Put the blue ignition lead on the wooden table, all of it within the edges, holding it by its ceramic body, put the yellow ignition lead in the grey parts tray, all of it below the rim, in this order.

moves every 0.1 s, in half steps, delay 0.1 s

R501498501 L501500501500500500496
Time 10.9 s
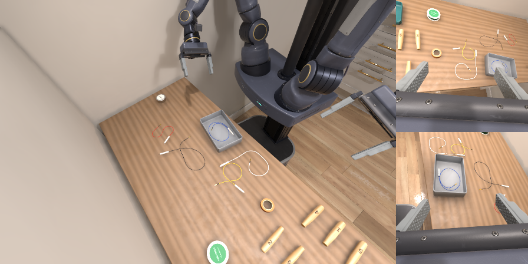C556 R490627405515560421413470461110e527544492 L577603308425565485459473587110e622539390

L496502504500504500500
L485508511499510499488
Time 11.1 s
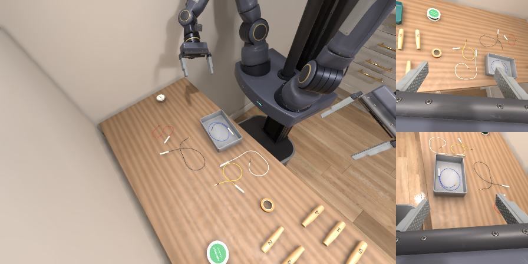C556 R490627405515560421413470461110e527544492 L577604308425565485460473587110e622539390

L474518519497520497500
L464528526497528497489
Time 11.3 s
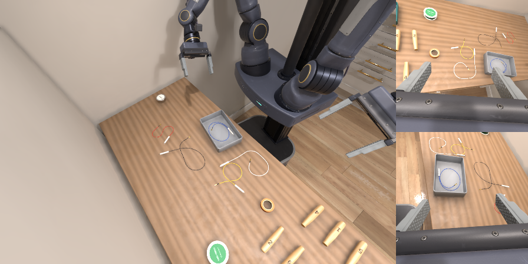C556 R490627405515560421413470461110e528544492 L575605309425565488464474590098e622539389

L456534529499534496500
L454534532499536496492
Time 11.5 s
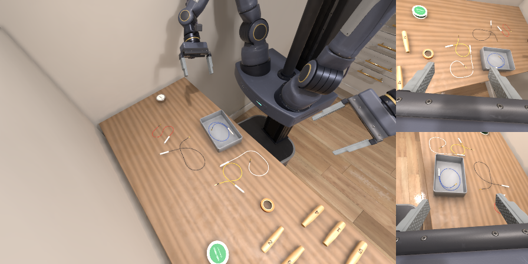C556 R490627405515560421413470461110e528544492 L571608312425566496473475593090e623539387

L452534534497538494500
L456534532496536496492
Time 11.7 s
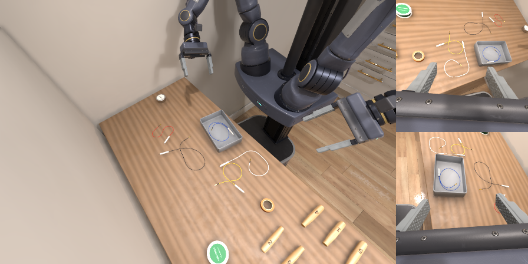C556 R490627405515560421413470461110e528544492 L566612315426567506486476596082e623538382

L456534532496538496500
L458532531496538496492
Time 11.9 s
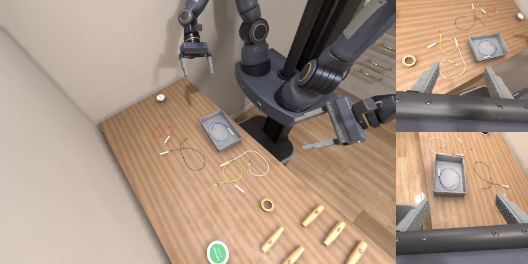C556 R490627405515560421413470461110e528544492 L561616319429569515499478597074e623539377

L456532529497536494500
L459532530499536496493
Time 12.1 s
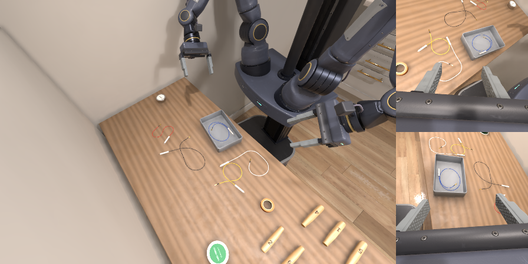C556 R490627405515560421413470461110e528544492 L556619322433570523512479597066e622539372

L459532530499538496500
L461532528496538496492
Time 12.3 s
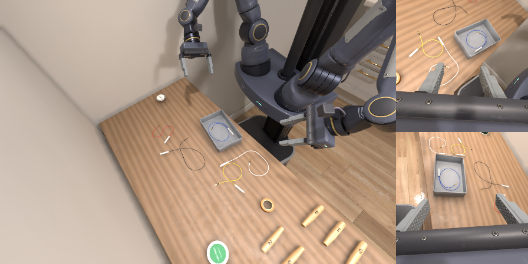C556 R490627405515560421413470461110e528544492 L552623325438572532524479595059e620539366

L461532528496536496500
R501500501 L462532530496536496492
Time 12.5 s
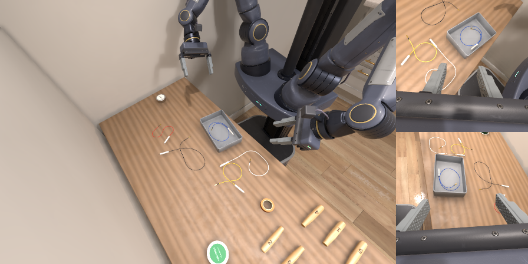C556 R489627405515560421413470461110e528544492 L547626327444573539537480591051e617540360

L462532530497536494500
L459532530496538496492
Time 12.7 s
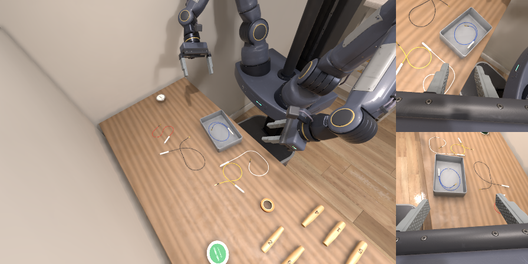C556 R489627405515560421413470461110e528544492 L543630330451575545548480585043e614541355

L459532530497538497500
L461532528497538497492
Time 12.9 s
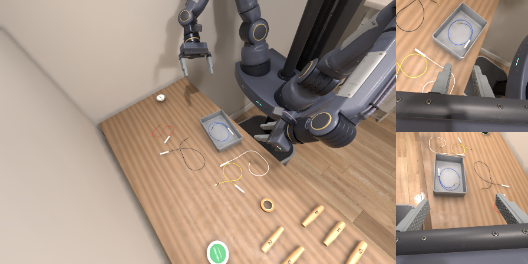C556 R489627405515560421413470461110e527544492 L538633333459576550559480578035e610543349

L461534528497538494500
L461534528497538494491
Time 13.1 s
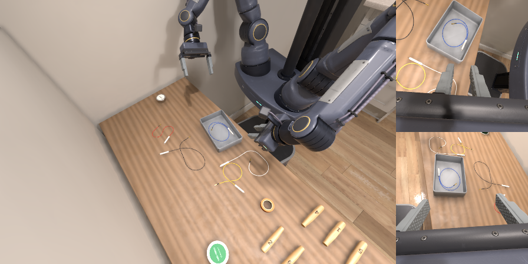C556 R489627405515560421413470461110e528544492 L534637336468577555569480569027e605545344

L458538531496538496500
L458542534496536496496
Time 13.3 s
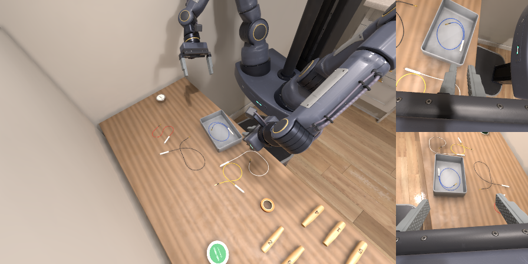C556 R489627405515560421413470461110e528544492 L530641339477578558578478559017e599548339

L460550540497532497500
L469558546497524497500
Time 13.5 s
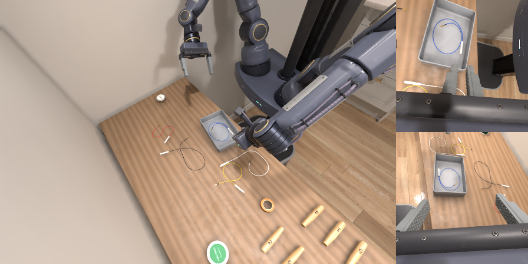C556 R489627405515560421413470461110e528544492 L525646343487579560585478549013e592551335

L481554542499512499500
L490544536
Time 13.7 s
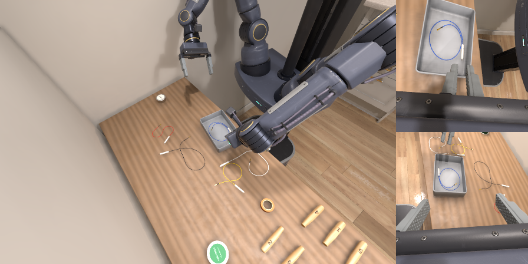C556 R489627405515560421413470461110e528544492 L522652347492580560588477542013e586554332

L499528523
hold
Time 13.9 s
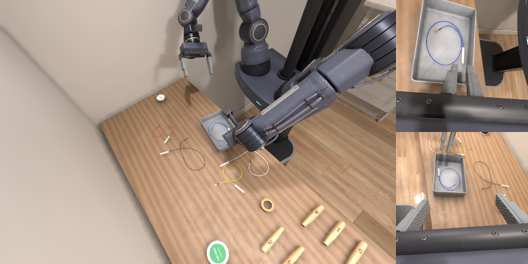C556 R489627405515560421413470461110e528544492 L521656351493580560588477541013e582556331

hold
L501498501
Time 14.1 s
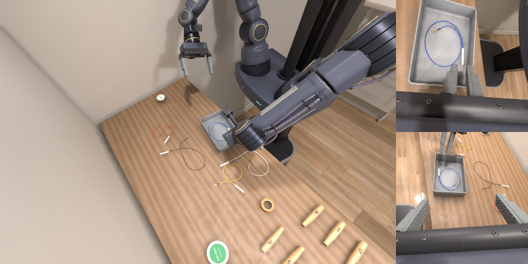C556 R489627405515560421413470461110e528544492 L521657351492580560588477542013e581557331

hold
L500506508500498497500
L498518518502492493500
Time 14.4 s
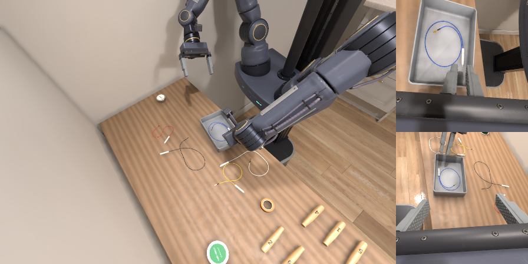C556 R489627405515560421413470461110e528544492 L521657351492580560588477542013e582557331

L495528527503490492500
L493530531
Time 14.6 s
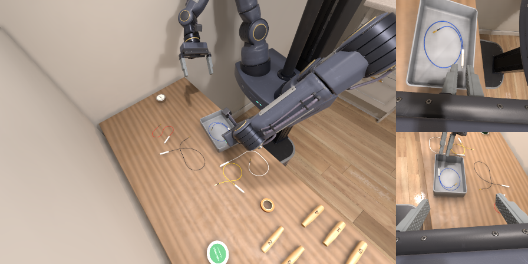C556 R489627405515560421413470461110e528544492 L521659353493580560586475544013e580557330

L492530532501496499500
L495528532
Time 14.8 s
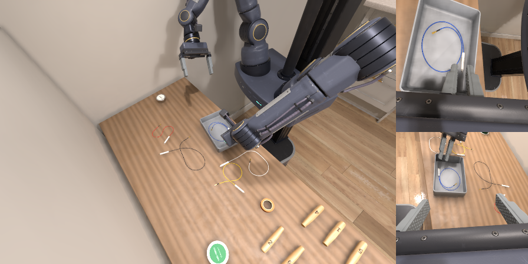C556 R489627405515560421413470461110e528544492 L520661355493579561585473546013e578559330

L496528528
L499526523e485516490
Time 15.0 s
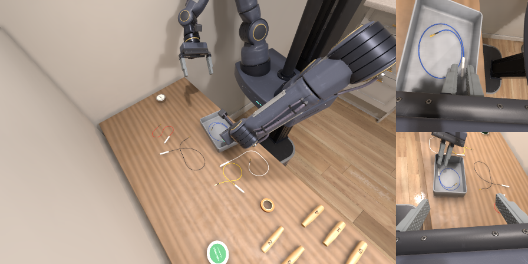C556 R489627405515560421413470461110e528544492 L519665359492579561584472546013e575560329

L502522514497500503500e493512490
L503518506494500508500
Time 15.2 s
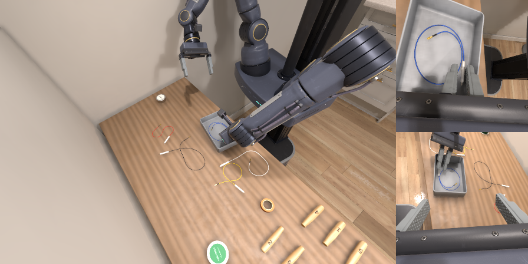C556 R489627405515560421413470461110e528544492 L519668362492579561584472546013e574562328

L501512501492500515500
L499506499489500521500
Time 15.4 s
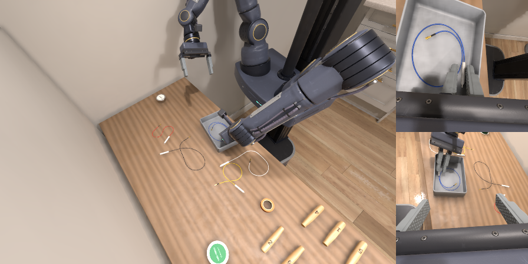C556 R489627405515560421413470461110e528544492 L519670362491580560585475547013e574562328

L497502497488500522500
L497502497489500518500
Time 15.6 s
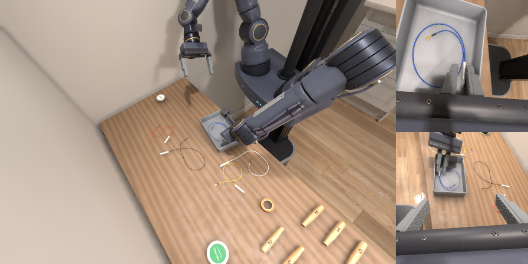C556 R489627405515560421413470461110e528544492 L519671362485581557586483547014e576562327

L499502499494500511500
hold
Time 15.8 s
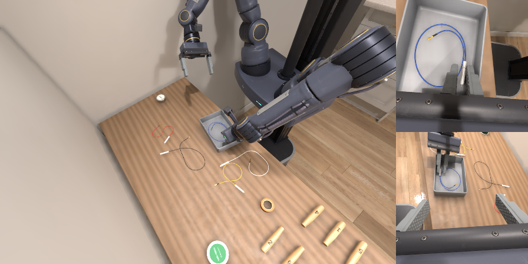C556 R489627405515560421413470461110e528544492 L518671362479582554587491548013e578561327

L501498501499500501500
L501498501500500500487
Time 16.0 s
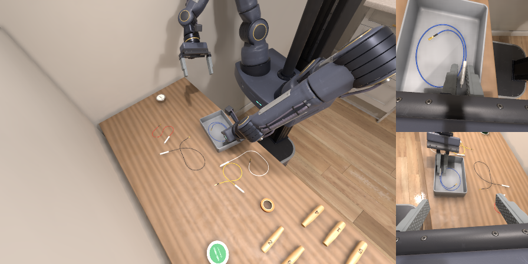C556 R489627405515560421413471461110e528544492 L518672362478582553587493548013e578561327

L501498501500500500500
hold
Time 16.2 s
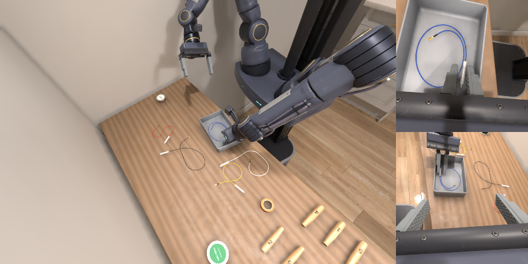C556 R489627405515560421413470461110e528544492 L518672362478582553587493548013e578561327

hold
hold
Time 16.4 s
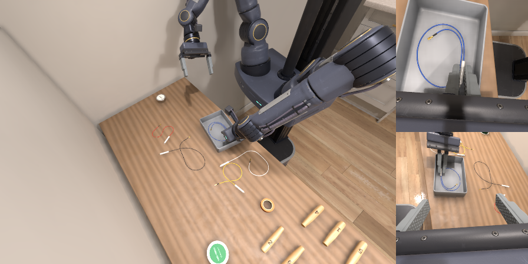C556 R489627405515560421413470461110e528544492 L518671362478582553587493548007e578561327

hold
hold
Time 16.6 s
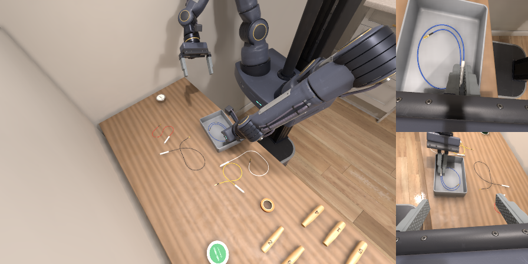C556 R489627405515560421413470461110e528544492 L518671362478582553587493548006e578561327

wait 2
L503500503
hold
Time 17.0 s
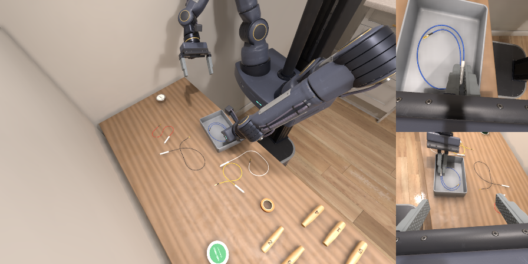C556 R489627405515560421413470461110e528544492 L518671362478582553587493548006e578561327

hold
hold
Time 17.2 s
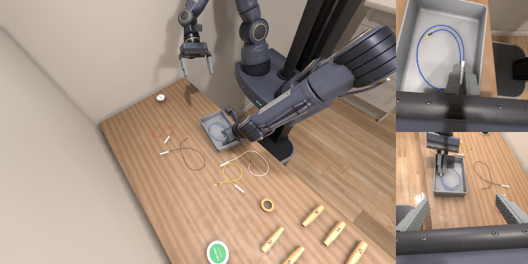C556 R489627405515560421413470461110e528544492 L518672362478582553587493548006e578561327

L499472499
L494442497
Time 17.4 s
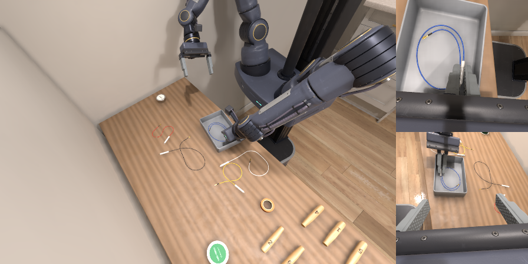C556 R489627405515560421413470461110e528544492 L518672362478582553587493548006e578561327

L493412498503498503500
L494396500504494504500
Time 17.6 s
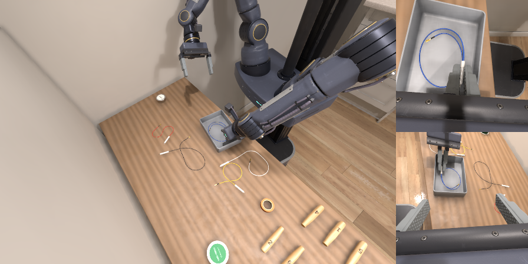C556 R489627405515560421413471461110e528544492 L518668362478582553587493548006e581557330

L499388501507492507500
L503384503508490509500
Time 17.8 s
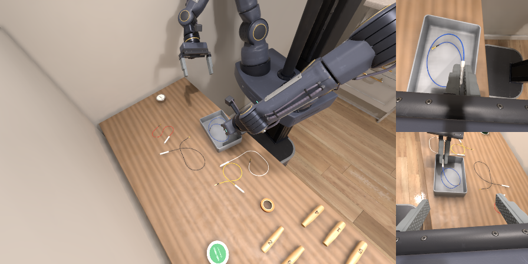C556 R489627405515560421413471461110e528544492 L517655361475581553586494550006e587552334

L504384504510488510500
L504382504511488512500
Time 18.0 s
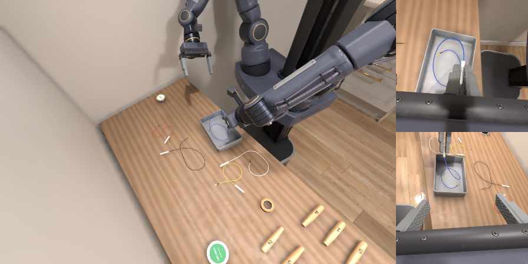C556 R489627405515560421413471461110e528544492 L517644362471579554585495553006e594548339

L504384504511488512500
L506384503510488510500
